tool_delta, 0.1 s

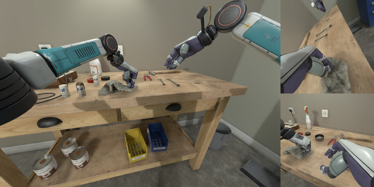R 135 53 439, -56 82 -12, -21 0 98, 35, tips 15 23 122, 21 73 123, 4 73 123, -12 73 120, -28 75 107. L -52 170 485, -4 100 6, -81 0 -58, 0, tips 14 -46 122, 22 -53 121, 3 -49 124, -12 -48 120, -28 -50 106. Camera 186, 0 40 91, 100 0 0

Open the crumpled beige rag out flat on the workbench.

R500501500500500500501t500500500i500500500m500500500r500500500l500500500 L499499501500500500500t502485493i499508497m501506497r500500500l500500500
